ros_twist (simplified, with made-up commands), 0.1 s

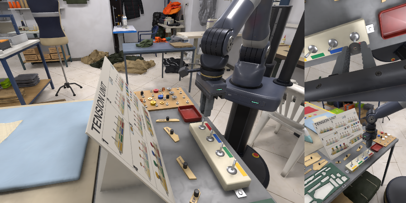R 547 -3 105, -1 -1 -100, -62 -78 1, 24. Base. Camera 1023 185 419, -64 -58 -50, -66 75 -2

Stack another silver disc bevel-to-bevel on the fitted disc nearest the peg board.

twist: {linear: {x: 0.000, y: 0.003, z: -0.062}, angular: {x: 0.00, y: 0.00, z: 0.00}}
gripper: {position: 0.018}
cmd_vel: {linear: {x: 0.000, y: 0.000}, angular: {z: 0.00}}
